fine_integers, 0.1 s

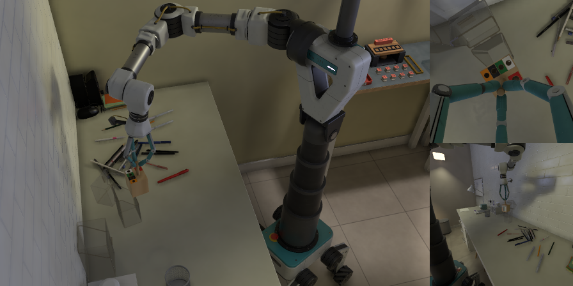R 579 -305 287, 15 -4 -99, -95 -28 -14, 7, tips 0 -9 200, 7 4 199, -11 7 200. Base. Camera 1093 722 1554, -44 -53 -72, -77 64 0
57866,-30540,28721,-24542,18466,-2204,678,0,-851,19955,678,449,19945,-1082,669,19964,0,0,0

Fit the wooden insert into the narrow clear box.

60509,-31108,28363,-24543,18641,-1784,0,-100,71,19644,-479,-170,19461,227,-304,19374,-6,10,0
